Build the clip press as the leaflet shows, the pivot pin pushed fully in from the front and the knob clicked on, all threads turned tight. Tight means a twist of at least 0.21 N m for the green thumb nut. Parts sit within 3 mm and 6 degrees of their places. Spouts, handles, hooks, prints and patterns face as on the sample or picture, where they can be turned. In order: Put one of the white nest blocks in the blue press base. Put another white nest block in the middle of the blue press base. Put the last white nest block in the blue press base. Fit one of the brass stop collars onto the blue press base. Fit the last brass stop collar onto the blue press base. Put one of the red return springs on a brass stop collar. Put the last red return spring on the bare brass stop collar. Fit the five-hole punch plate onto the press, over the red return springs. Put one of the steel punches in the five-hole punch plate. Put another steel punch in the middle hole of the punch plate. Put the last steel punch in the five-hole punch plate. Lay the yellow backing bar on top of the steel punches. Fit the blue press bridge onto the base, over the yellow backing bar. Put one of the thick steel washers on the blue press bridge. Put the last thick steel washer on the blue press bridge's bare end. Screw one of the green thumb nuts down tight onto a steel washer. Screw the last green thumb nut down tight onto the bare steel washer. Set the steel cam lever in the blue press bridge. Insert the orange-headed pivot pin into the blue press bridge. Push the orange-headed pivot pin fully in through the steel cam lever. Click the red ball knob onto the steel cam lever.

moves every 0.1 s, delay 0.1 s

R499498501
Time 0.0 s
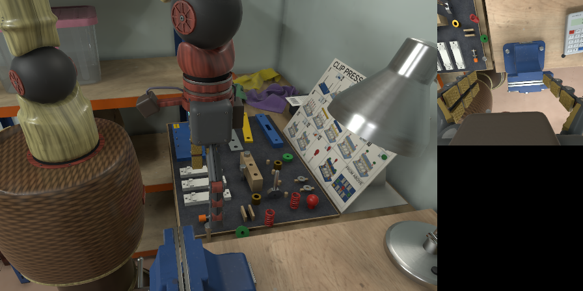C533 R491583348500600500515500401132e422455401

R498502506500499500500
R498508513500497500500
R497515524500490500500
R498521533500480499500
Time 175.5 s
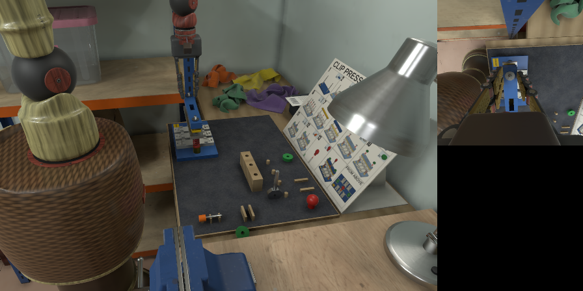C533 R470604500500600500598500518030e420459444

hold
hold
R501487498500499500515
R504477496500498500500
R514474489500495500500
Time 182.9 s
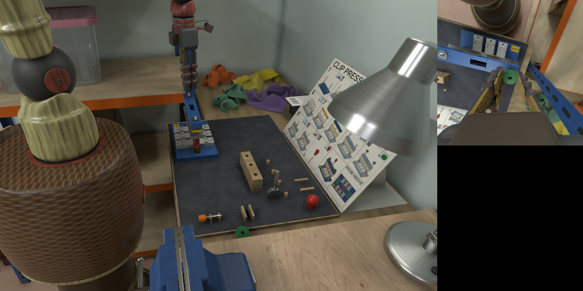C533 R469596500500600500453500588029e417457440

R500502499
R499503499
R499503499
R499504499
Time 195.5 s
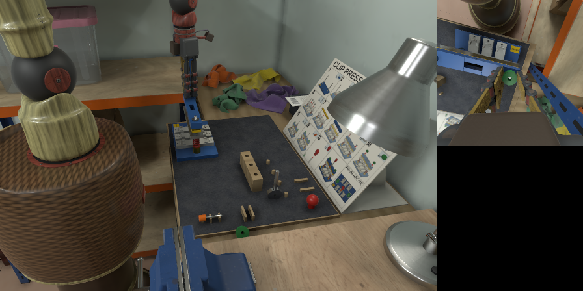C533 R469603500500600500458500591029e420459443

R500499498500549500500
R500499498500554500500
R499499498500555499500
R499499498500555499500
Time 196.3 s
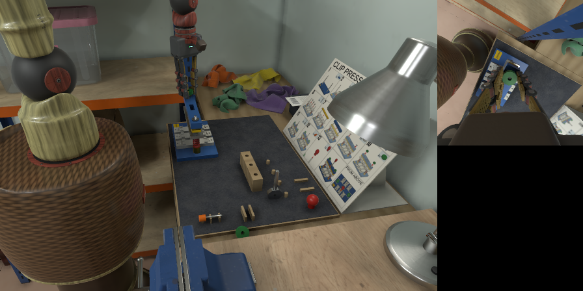C533 R470603500500600500579500562029e420459443

R499499498500518499500
R499499498500518500500
R499499498500521500500
R499499498500533499500
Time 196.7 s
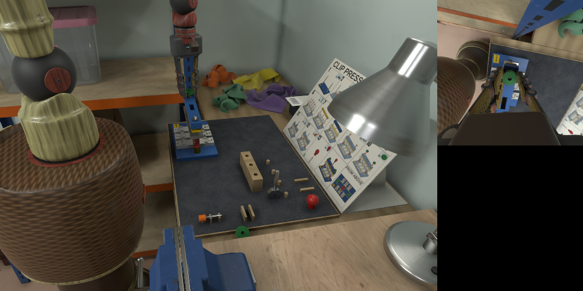C533 R470603500500600500592500538029e420459443

R499499498500545499500
R499499498500553500500
R498499498500555500500
R498499498500555499500
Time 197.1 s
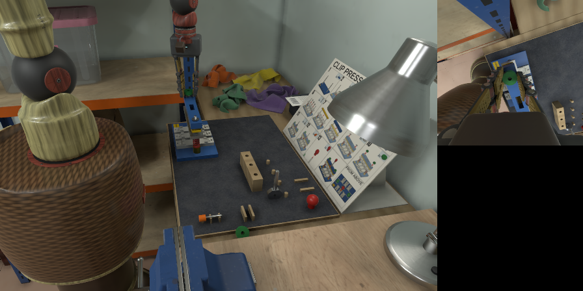C533 R470603500500600500598500482029e420459443

R498499498500554499500
R498499498500554499500
R498499498500555500500
R498499499500555500500
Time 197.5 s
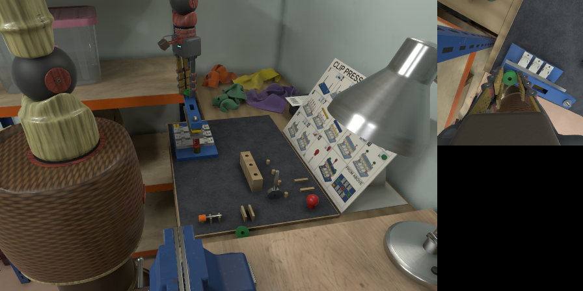C533 R470603500500600500558500418029e420459443

R498499499500553500510
R498499499500546500500
R499499499500534500500
R499499499500508500500
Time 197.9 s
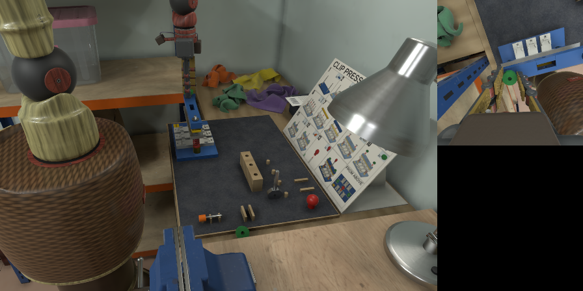C533 R470603499500600500489500401029e420459443

R499499499500482500500
R499499499500461500500
R499498499500451500500
R499498499500446500500
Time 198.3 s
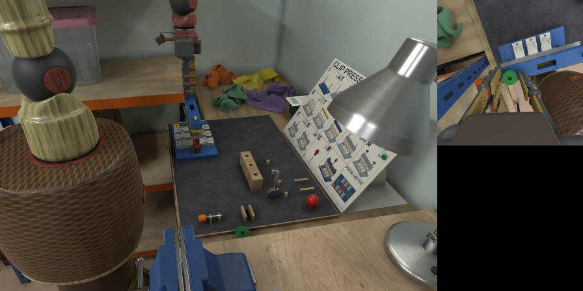C533 R469603500500600500503500400039e420459443

R499498499500445500500
R500498499500445500500
R500498499500446500500
R500498499500446500500
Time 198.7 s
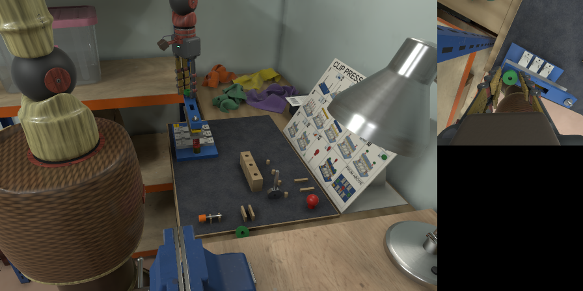C533 R469603500500600500572500430039e420459443

R499499499500446500500
R499499499500445500500
R499498499500445500500
R499498499500445500500
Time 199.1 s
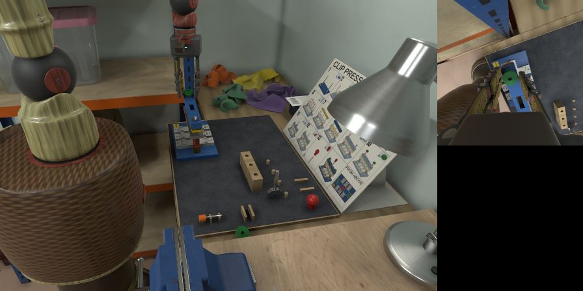C533 R470603500500600500600500499039e420459444

R499498499500446500500
R499499499500446500500
R499498499500446500500
R499498499500445500500
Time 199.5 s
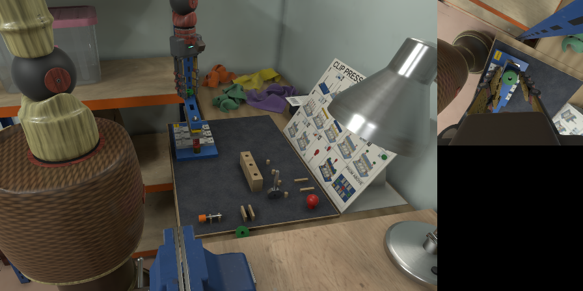C533 R470603500500600500565500576039e420459444

R499498499500445500500
R499499499500445500500
R499499499501447500481
R499498498501454500500
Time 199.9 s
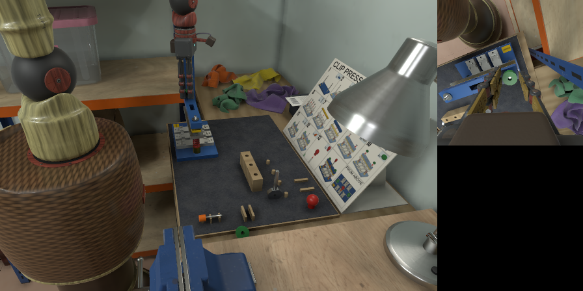C533 R470603500500600500503500600039e420459444

R499498498500464500500
R499498499500480500500
R499499499500492500500
R499498499500499500500
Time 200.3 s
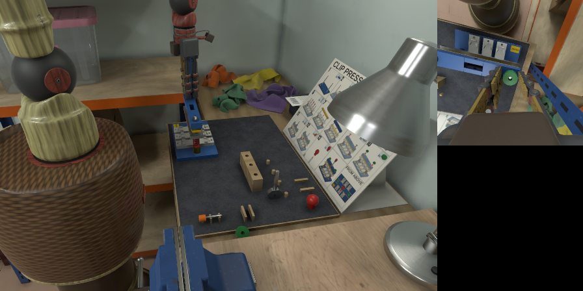C533 R470603500500600500453500589034e420459443

hold
hold
hold
R499498498500513500500
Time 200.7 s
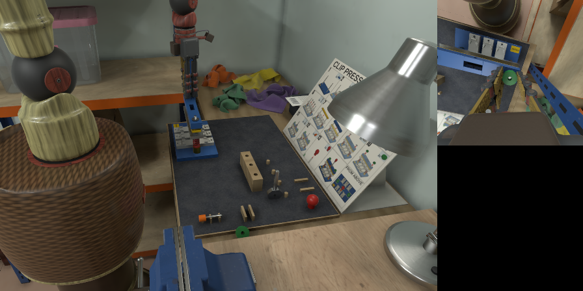C533 R469603500500600500453500588029e420459443

R499498498500527500500
R499498498500541500500
R499498498500549500500
R499498498500554500500
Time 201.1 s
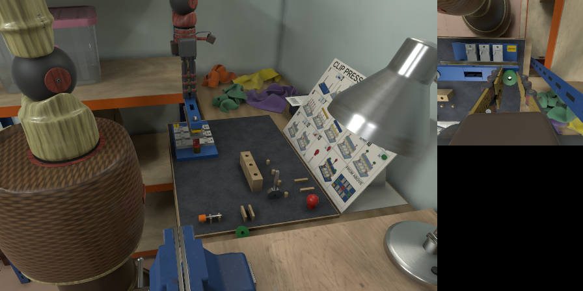C533 R470603500500600500493500600029e420459443

R499498498500555500500
R499498498500555500500
R499498498500555500500
R499498498500555500500
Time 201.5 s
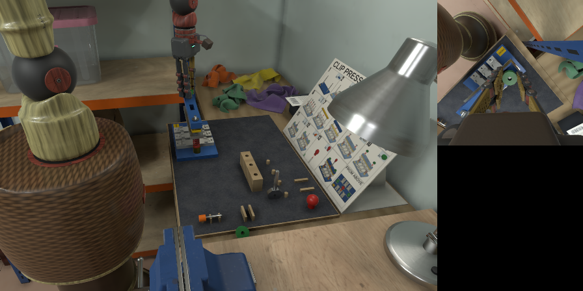C533 R470603500500600500556500583028e420459443

R499498498500555500500
R499498498500555499500
R499498499500554499500
R499498499500554500500
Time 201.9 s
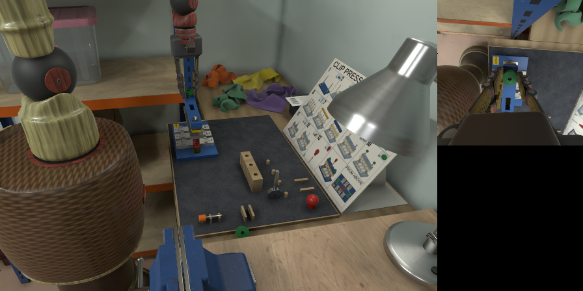C533 R470603500500600500599500510028e420459443

R499498499500555500500
R499499499500555499500
R499499499500555499500
R499499499500555499500
